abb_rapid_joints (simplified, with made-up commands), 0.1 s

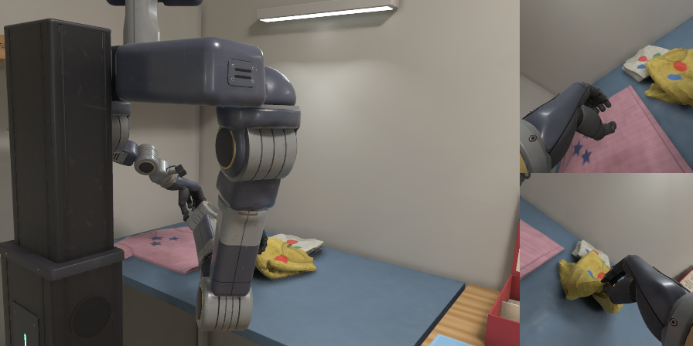R joints -68 20 16 82 -60 -62 61, 487 115 79, 47 0 -88, 88 0 47, 0, tips 12 51 120, 20 58 126, 2 59 126, -13 51 122, -28 53 109. L joints 86 89 -112 110 45 -27 53, 484 339 142, 21 -9 -97, -98 0 -21, 30, tips 15 -25 124, 21 -70 125, 4 -69 125, -12 -70 122, -28 -72 109. Torso joints 579. Base. Camera -446 -621 484, 78 60 -16, 61 -79 4
T_ROB_R: MoveAbsJ [-68.2,19.9,16.3,81.9,-59.6,-61.8,61.4], v10, fine, tool0;
T_ROB_R: g_MoveTo 0.0;
T_ROB_R: Set_thumb [11.5,50.7,119.7];
T_ROB_R: Set_index [19.6,58.4,126.3];
T_ROB_R: Set_middle [2.3,59.4,125.8];
T_ROB_R: Set_ring [-12.9,50.8,121.9];
T_ROB_R: Set_little [-28.0,52.8,109.3];
T_ROB_L: MoveAbsJ [86.0,88.6,-111.8,110.0,45.2,-27.3,53.0], v10, fine, tool0;
T_ROB_L: g_MoveTo 29.7;
T_ROB_L: Set_thumb [14.9,-24.7,124.4];
T_ROB_L: Set_index [21.5,-69.6,125.3];
T_ROB_L: Set_middle [3.8,-69.1,125.3];
T_ROB_L: Set_ring [-12.1,-69.6,121.7];
T_ROB_L: Set_little [-27.8,-72.0,109.5];
Set_torso [579.1];
Set_base [0.0,0.0,0.0];

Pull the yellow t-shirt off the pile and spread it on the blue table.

T_ROB_R: MoveAbsJ [-69.5,18.0,15.7,80.8,-59.6,-62.5,64.3], v200, fine, tool0;
T_ROB_R: Set_thumb [19.3,72.2,107.0];
T_ROB_R: Set_index [19.6,35.1,116.1];
T_ROB_R: Set_middle [4.4,48.3,120.7];
T_ROB_R: Set_ring [-12.9,50.5,121.8];
T_ROB_R: Set_little [-28.0,52.8,109.4];
T_ROB_L: Set_thumb [15.0,-24.5,124.4];
T_ROB_L: Set_index [21.4,-69.7,125.3];
T_ROB_L: Set_middle [3.8,-69.8,125.4];
T_ROB_L: Set_ring [-12.0,-69.7,121.6];
T_ROB_L: Set_little [-27.0,-71.7,109.5];
Set_base [-0.2,0.0,0.0];
